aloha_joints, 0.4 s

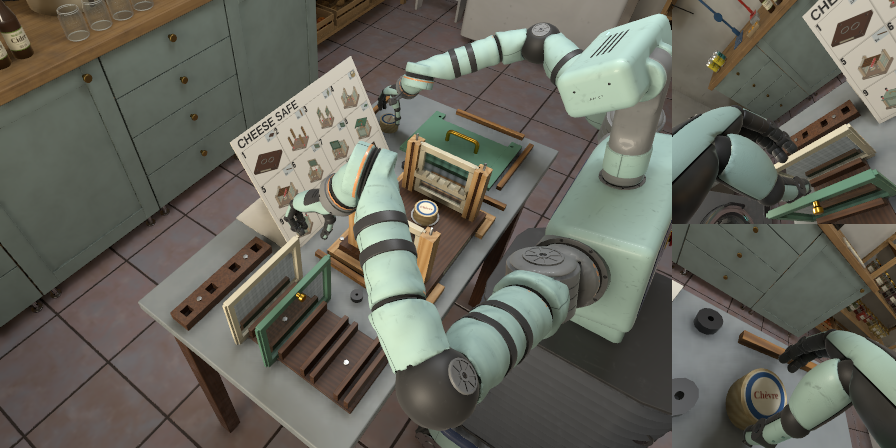R joints 100 57 -98 79 -136 69 -116, 683 -265 50, 0 0 -100, 90 -43 0, 69, tips 13 -1 105, 21 80 105, 5 80 105. L joints 83 108 -42 124 118 -99 90, 456 357 278, 0 0 -100, -96 -28 0, 26, tips 12 -20 105, 20 -59 106, 6 -58 105. Torso joints 167. Base. Camera 99 760 917, 40 -52 -76, -80 -60 0
[1.446, 1.888, -0.738, 2.168, 2.064, -1.727, 1.570, 0.33, 0.012, -0.020, 0.105, 0.020, -0.059, 0.106, 0.006, -0.058, 0.105, 1.751, 1.000, -1.712, 1.382, -2.365, 1.201, -2.021, 0.85, 0.013, -0.001, 0.105, 0.021, 0.080, 0.105, 0.005, 0.080, 0.105, 0.167, 0.000, 0.000, 0.000]

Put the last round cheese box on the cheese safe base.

[1.446, 1.890, -0.738, 2.168, 2.065, -1.726, 1.570, 0.33, 0.012, -0.019, 0.105, 0.020, -0.059, 0.106, 0.006, -0.058, 0.105, 1.708, 0.982, -1.714, 1.369, -2.385, 1.163, -1.990, 0.86, 0.013, -0.001, 0.105, 0.020, 0.080, 0.106, 0.005, 0.080, 0.105, 0.167, 0.000, 0.000, 0.000]
